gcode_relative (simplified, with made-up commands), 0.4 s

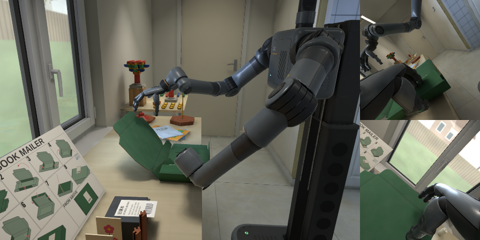R 687 -95 945, 25 3 -97, 96 8 25, 85, tips 17 -5 124, 28 97 124, 6 98 125, -17 98 121. L 460 149 760, 1 -41 -91, 0 91 -41, 40, tips 17 -18 123, 26 -75 125, 6 -75 125, -15 -76 121. Base. Camera 467 1025 1242, 5 -96 -29, -100 -6 1

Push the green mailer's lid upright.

T1 G91 G1 X63.5 Y-2.3 Z-5.9 A0.0 B0.0 C0.0 S85.2
T2 G91 G1 X0.0 Y0.0 Z0.0 A0.0 B0.0 C0.0 S39.9
